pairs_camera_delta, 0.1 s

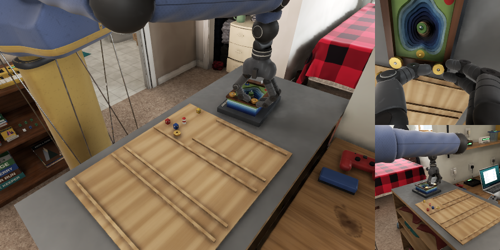R 243 -83 884, 4 77 63, 85 30 -42, 27, tips 0 -25 159, 15 26 159, -15 23 160. Camera 1438, -4 -78 -63

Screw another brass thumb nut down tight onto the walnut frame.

position x=+0 y=+0 z=+0 grip=-2 thumb thumb_x=+0 thumb_y=+0 thumb_z=+0 index index_x=+0 index_y=-3 index_z=+0 middle middle_x=+0 middle_y=+0 middle_z=+0
